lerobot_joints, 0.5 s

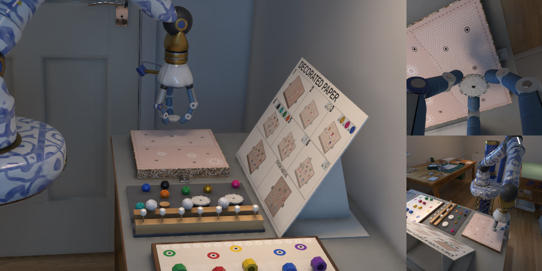R joints -56 49 -38 89 36 54 -31, 502 269 861, -1 0 -100, 80 60 -1, 35, tips 0 -26 146, 22 12 146, -22 12 146. Torso joints 522. Base. Camera 254 -1365 1474, 18 91 -37, 98 -18 5
{"j1.pos": -56.5, "j2.pos": 49.4, "j3.pos": -38.1, "j4.pos": 89.5, "j5.pos": 35.6, "j6.pos": 54.2, "j7.pos": -30.6, "grip.pos": 24, "thumb_x.pos": 0.0, "thumb_y.pos": -26.0, "thumb_z.pos": 146.2, "index_x.pos": 22.4, "index_y.pos": 11.8, "index_z.pos": 146.2, "middle_x.pos": -21.6, "middle_y.pos": 11.5, "middle_z.pos": 146.2, "t1.pos": 521.9, "forward.pos": 0.0, "left.pos": 0.0, "turn_left.pos": 0.0}

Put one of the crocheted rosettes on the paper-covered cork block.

{"j1.pos": -55.7, "j2.pos": 52.9, "j3.pos": -35.6, "j4.pos": 90.2, "j5.pos": 37.4, "j6.pos": 49.6, "j7.pos": -30.7, "grip.pos": 14, "thumb_x.pos": 0.0, "thumb_y.pos": -23.7, "thumb_z.pos": 145.5, "index_x.pos": 19.8, "index_y.pos": 9.9, "index_z.pos": 145.2, "middle_x.pos": -19.1, "middle_y.pos": 9.8, "middle_z.pos": 145.3, "t1.pos": 521.9, "forward.pos": 0.1, "left.pos": 0.0, "turn_left.pos": 0.0}
